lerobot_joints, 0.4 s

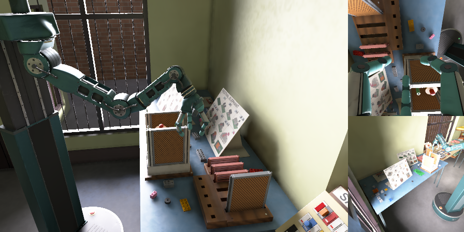R joints -25 52 77 -16 -91 -162, 619 214 1068, 0 -1 -100, -100 -1 0, 63, tips 0 -46 152, 39 23 153, -24 14 152. Torso joints 709. Base. Camera 947 -594 1565, -40 80 -44, 89 45 -1
{"j1.pos": -24.6, "j2.pos": 51.9, "j3.pos": 77.2, "j4.pos": -15.6, "j5.pos": -91.5, "j6.pos": -161.8, "grip.pos": 42, "thumb_x.pos": 0.0, "thumb_y.pos": -46.1, "thumb_z.pos": 152.5, "index_x.pos": 39.0, "index_y.pos": 22.5, "index_z.pos": 152.8, "middle_x.pos": -24.2, "middle_y.pos": 14.0, "middle_z.pos": 151.9, "t1.pos": 708.6, "forward.pos": 0.0, "left.pos": 0.0, "turn_left.pos": 0.0}

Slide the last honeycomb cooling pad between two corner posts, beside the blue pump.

{"j1.pos": -24.5, "j2.pos": 51.7, "j3.pos": 77.8, "j4.pos": -15.5, "j5.pos": -91.8, "j6.pos": -162.0, "grip.pos": 42, "thumb_x.pos": 0.0, "thumb_y.pos": -45.8, "thumb_z.pos": 152.4, "index_x.pos": 39.4, "index_y.pos": 23.3, "index_z.pos": 152.7, "middle_x.pos": -24.1, "middle_y.pos": 13.9, "middle_z.pos": 151.5, "t1.pos": 708.6, "forward.pos": 114.9, "left.pos": -3.8, "turn_left.pos": -4.1}
